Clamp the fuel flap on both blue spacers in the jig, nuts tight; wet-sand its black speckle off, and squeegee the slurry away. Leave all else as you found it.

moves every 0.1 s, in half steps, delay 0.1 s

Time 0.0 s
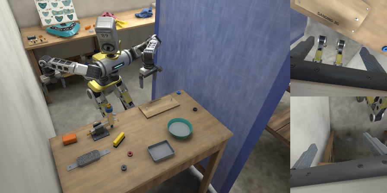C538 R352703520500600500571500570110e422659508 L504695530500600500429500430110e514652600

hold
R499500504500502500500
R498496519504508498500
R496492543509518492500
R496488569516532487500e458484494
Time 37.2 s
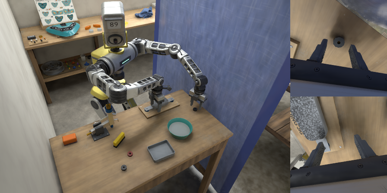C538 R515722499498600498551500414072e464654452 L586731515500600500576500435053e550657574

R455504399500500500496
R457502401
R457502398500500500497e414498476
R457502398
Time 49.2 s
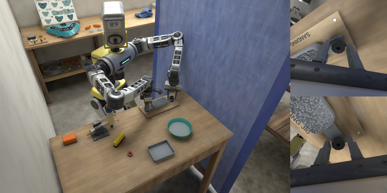C538 R502729509500600500523500403040e462661450 L546729535500600500600500490041e555647601

R500500500500392500500 L500500500498392499500
R500500500500392500500 L500500500498392499500e497486497
R500500500500392500500 L500500500500392500500
R500500500500392500500 L500500500500392500500
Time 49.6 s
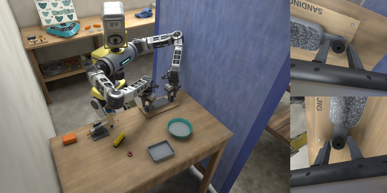C538 R502729509500600500582500442040e462660450 L546729535500600500581500558041e555645601

R500502500500392500500e502494501 L500500500500392500500
R500500500500392500500 L500500500500392500500
R500500500500392500500 L500500500500392500500e494484492
R500500500500392500500 L500500500500392500500
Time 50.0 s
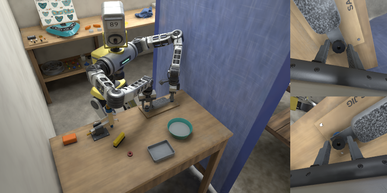C538 R502729509500600500595500530040e463659450 L546729535500600500503500600041e554643600

R500500500500392500500 L500500500500392500500
R500500500500392500500e500492500 L500500500500392500500
R500500500500416500460 L500500500501416498460
R500500500500460500500 L500500500500460500500
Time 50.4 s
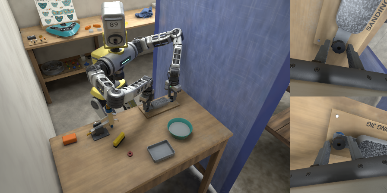C538 R502729509500600500543500590040e463659451 L546729535500600500429500570041e553640598

R500500500500490500500 L500500500500490500500
hold
R498500499500524500500 L501500498500526500500
R500500497500568500500 L501500498500568500500
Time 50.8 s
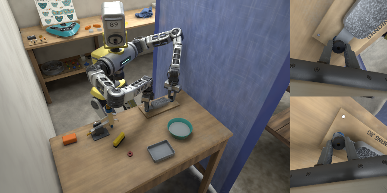C538 R502729509500600500526500597029e463659451 L546729535500600500417500556028e553639597

R498500499500598500500 L500500500500598500500e505510507
R498500499500608500500 L500500500500608500500
R498500499500610500500 L500500500500608500500
R500500500500610500500e502500501 L501500498500608500500
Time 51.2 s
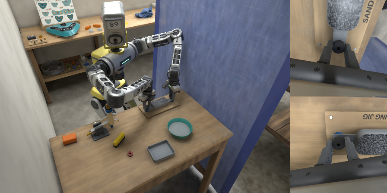C538 R502729509500600500571500570029e463659450 L546729535500600500458500591028e554641599

R500500500500610500500 L501500498500608500500
R501500498500610500500 L501500498500608500500
R501500498500608500500 L501500498502608501500e502506501
R501500498500608500500e500498500 L500500500502608501500
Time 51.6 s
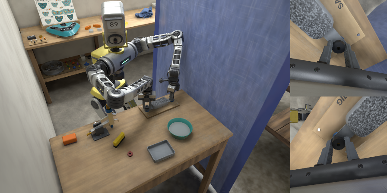C538 R502729509500600500599500484029e463660450 L546729535500600500547500588028e555645600

R501500498500608500500 L500500500500608500500
R501500498500608500500 L500500500500608500500
R501500498500608500500 L501500498500608500500
R501500498500608500500 L501500498500608500500
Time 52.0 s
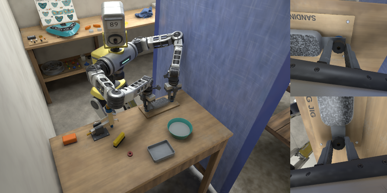C538 R502729509500600500556500417029e463660450 L546729535500600500597500526028e555646601

R501500498500610500500e498500499 L500500500500608500500e502506501
R501500498500610500500 L500500500500610500500
R501500498501608498500 L500500500502610501500
R501500498501608498500 L500500500502608501500
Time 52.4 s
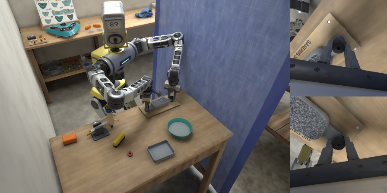C538 R502729509500600500477500403029e463661450 L546729535500600500584499446028e556648602

R501500498500608500500e498500499 L500500500502608501500e500502500
R501500498500608500500 L500500500502608501500
R501500498500608500500 L500500500502608501500
R500500497500608500500 L500500500502608501500
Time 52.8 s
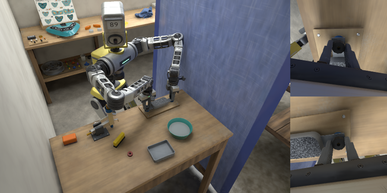C538 R502729509500600500419500441029e463662450 L546729535500600500528500404028e556650602

R500500497501584498512 L500500500502584501512
R500500497500542500500e497498497 L500500500500540500500
hold
hold
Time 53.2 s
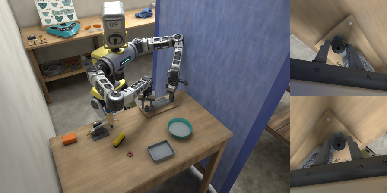C538 R502729509500600500400500507041e462663450 L546729535500600500461500408040e557652603

R500500500500474500500 L500500500503476500500e498488493
R500500500500430500500 L500500500503432500500
R500500500500402500500 L501500498500402500500
R500500500500394500500 L500500500498392499500
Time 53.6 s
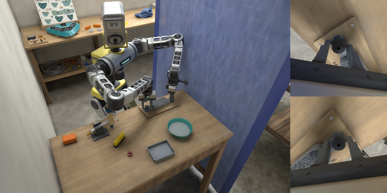C538 R502729509500600500402500483041e462663450 L546729535500600501483501401040e556651602

R500500500500392500500e500492500 L500500500498392499500
R500500500500392500500 L500500500500392500500e498490496
R500500500500392500500 L500500500500392500500
R502500501500392500500 L500500500500392500500
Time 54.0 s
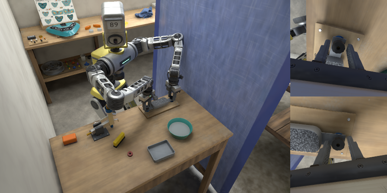C538 R502729509500600500437500423041e462661450 L546729535500600500552500415040e556649602

R500500500500392500500 L500500500500392500500e497490497
R500500500500392500500 L500500500500392500500
R500500500501392498500e498492499 L500500500500392500500
R500500500501392498500 L500500500500392500500
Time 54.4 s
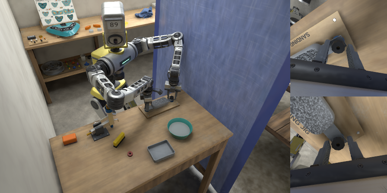C538 R502729509500600500523500403041e462661450 L546729535500600500600500490040e555648601

R500500500500392500500 L500500500500392497500
R500502500499392502500 L500502500501392498500
R500500500500392500500 L500500500500392500500
R500500500500392500500 L500500500498392499500e494488495
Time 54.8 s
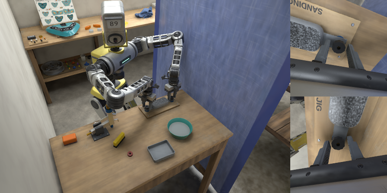C538 R502730509500600500587500451041e463660450 L546729535500600500575500566040e555645600

R500500500500392500500e498494499 L500498500498392499500
R500498500500392500500 L500498500500392500500
R500498500500392500500 L500500500500392500500
R500500500500392500500 L500500500500392500500e493480489
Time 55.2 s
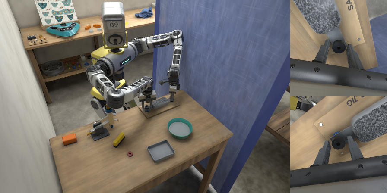C538 R502729509500600500595500530041e463659451 L546729535500600500503500600040e554643600

R500502500500392500500 L500500500500392500500
R499500502500392500500 L500500500500392500500
R500500500500416500460e500492500 L500500500500416500460
R500500500500460500500 L500500500500460500500
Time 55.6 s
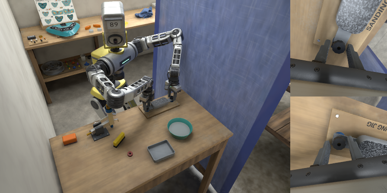C538 R502730509500600500552500586041e463659451 L546729535500600500436500577040e553640598

R500500497500490500500
hold
hold
hold
R500500497500546500500 L501500498500546500500
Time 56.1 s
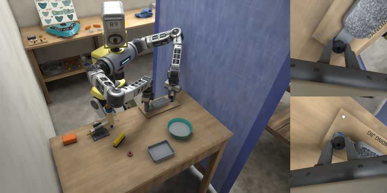C538 R502729509500600500525500597029e463658451 L546729535500600500417500556029e553639597

R500500497500592500500 L501500498500592500500
R500500497500608500500 L501500498500606500500
R500500497500610500500 L500500500500608500500
R500500497500612500500e502498504 L500500500500608500500
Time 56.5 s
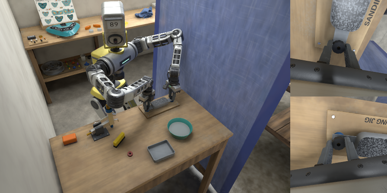C538 R502730509500600500564500577029e463659450 L546729535500600500449500586029e554641599

R500500497500612500500 L500500500500608500500e502506504
R501500498500610500500 L500500500500608500500
R500500497500610500500 L500500500500608500500
R501500498500610500500 L500500500502608501500
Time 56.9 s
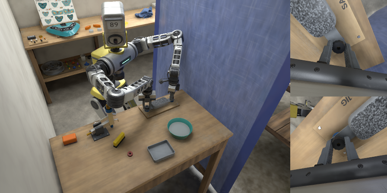C538 R502730509500600500600500496029e463659451 L546729535500600500538500593029e554644600

R501500498500610500500 L500500500502608501500
R501500498500610500500 L500500500500608500500e502506501
R501500498502610501500 L500500500500610500500
R501500498502608501500 L500500500500610500500
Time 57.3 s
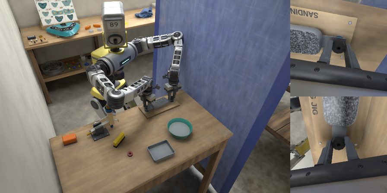C538 R502730509500600500564500423029e463661450 L546729535500600500593500536029e555646601

R501500498500608500500e500498500 L500500500500608500500
R501500498500610500500 L500500500500608500500
R501500498500610500500 L500500500502608501500
R501500498500608500500 L500500500502608501500e502506501
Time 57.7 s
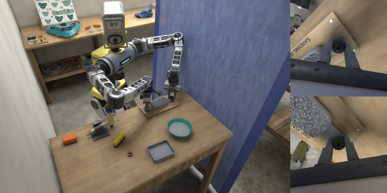C538 R502730509500600500488500401029e463661450 L546730535500600500589500455029e556649602

R501500498500608500500 L500500500500608500500
R501500498500608500500 L500500500500608500500
R501500498500608500500e498500499 L500500500502608501500e502506501
R500500497500608500500 L501500498502608501500
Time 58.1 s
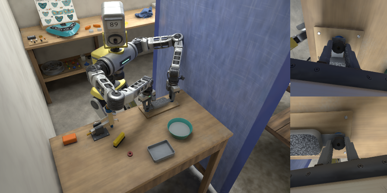C538 R502730509500600500419500441029e462663450 L546730535500600500528500404029e556651602

R500500497500602500512 L501500498502600501512
R500500497500564500500 L500500500500562500500
L500500500500522500500
hold
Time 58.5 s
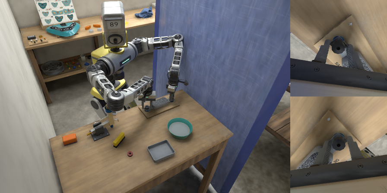C538 R502730509500600500400500503041e462663450 L546730535500600500465500406041e557652603

R502500501500492500500 L500500500502492501500e498492496
R502500501500454500500 L500502500502454501500
R500500500500414500500e502492501 L500500500500414500500
R500500500500396500500 L500500500498396499500
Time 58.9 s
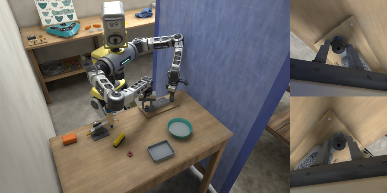C538 R502730509500600500400500492041e462663450 L546730535500600500475500403041e556651602

R499500502500392500500 L500500500501392498500
R500500500500392500500 L500500500500392500500e498492496
R500500500500392500500 L500500500500392500500
R500500500500392500500 L499500502500392500500
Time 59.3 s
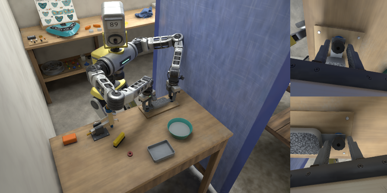C538 R502730509500600500437500423041e462662450 L546730535500600500552500415041e556650602

R500500500500392500500e500492500 L500500500500392500500e497488497
R500500500500392500500 L500500500500392500500
R500498500500392500500 L500500500501392498500
R500500500500392500500 L500500500498392499500
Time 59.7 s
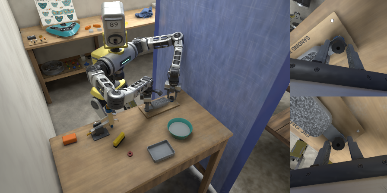C538 R502730509500600500514500401041e463661450 L546730535500600500598500480041e556648601

R500500500500392500500e500494500 L500500500498392499500
R500500500500392500500 L500500500500392500500e497486495
R500500500500392500500 L500500500500392500500
R500500500500392500500 L500498500500392500500
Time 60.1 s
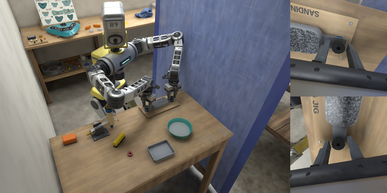C538 R502730509500600500582500442041e463660451 L546730535500600500581500558041e555646601

R500500500500392500500 L500500500500392500500
R500500500500392500500 L500500500500392500500e495486493
R500500500500392500500 L500500500500392500500
R500500500500392500500e500492500 L500500500500392500500
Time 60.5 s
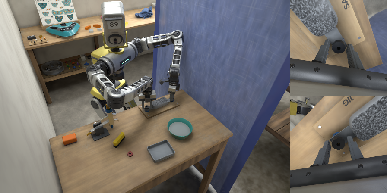C538 R502730509500600500598500520041e463660451 L546730535500600500513500599041e554644600

R500500500500392500500 L500500500500392500500
R500500500500392500500 L500500500500392500500
R500500500500400500460 L500500500500400500460
R500500500500438500500 L500500500501438498500
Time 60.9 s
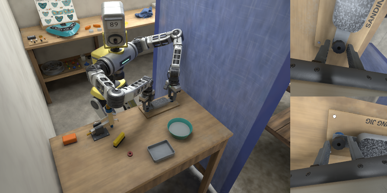C538 R502730509500600500560500580041e463659451 L546730535500600500444500583041e554641599

R500500500500478500500 L500500500500478500500
hold
R498500499500508500500 L501500498500508500500
R498500499500546500500e500494500 L501500498500546500500e500500497
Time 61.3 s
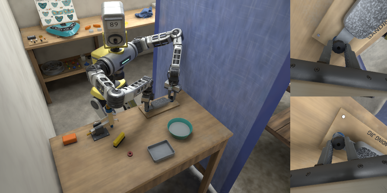C538 R502730509500600500526500597028e463659451 L546730535500600500417500556029e553640598

R498500499500586500500 L501500498500586500500
R498500499500606500500 L501500498500606500500
R498500499500610500500 L500500500500608500500
R498500499502608501500 L500500500500608500500
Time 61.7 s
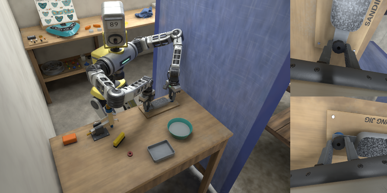C538 R502730509500600500572500570028e463659451 L546730535500600500458500591029e554642599

R500500500502608501500e498498499 L500500500500608500500
R500500500500610500500 L500500500500610500500e502508501
R500500500500608500500 L500500500500610500500
R501500498500608500500 L500500500500608500500
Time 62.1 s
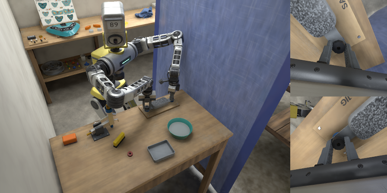C538 R502730509500600500600500494028e463659451 L546730535500600500538500592029e555644600

R501500498500608500500 L500500500502608501500
R501500498500608500500 L500500500502608501500
R501500498502608501500e500500500 L500500500500608500500e502506501
R501500498502610501500 L500500500500608500500
